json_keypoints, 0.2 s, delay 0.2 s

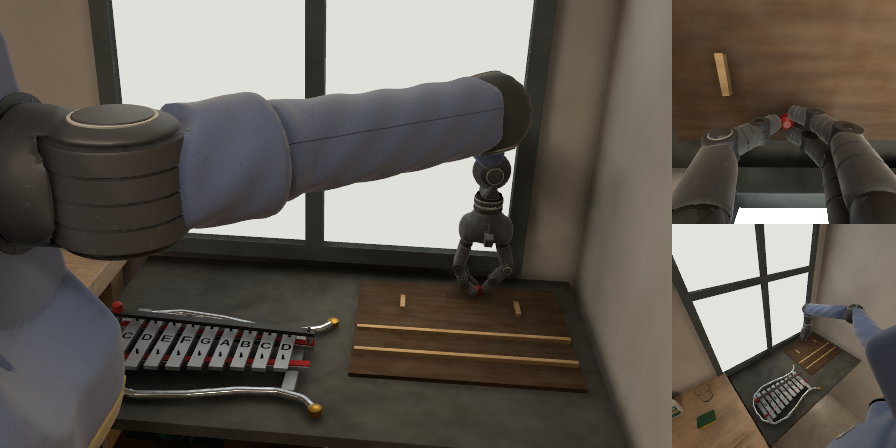R 898 -668 35, 0 0 -100, 4 100 0, 6, tips 0 -15 176, 15 14 178, -15 12 178. Base. Camera -580 -538 827, 90 11 -41, 13 -99 2
{"arm": {"points": [897.8, -667.5, 155.2, 897.6, -681.0, 35.2, 898.6, -654.7, 35.1], "thumb": [0.0, -15.4, 176.2], "index": [15.2, 14.3, 178.1], "middle": [-15.2, 12.5, 177.8]}, "base": [0.0, 0.0, 0.000]}

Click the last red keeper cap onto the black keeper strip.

{"arm": {"points": [865.0, -626.8, 208.0, 865.0, -636.9, 88.0, 865.7, -616.9, 88.0], "thumb": [0.0, -8.8, 173.6], "index": [15.2, 8.4, 176.2], "middle": [-15.2, 8.0, 176.1]}}
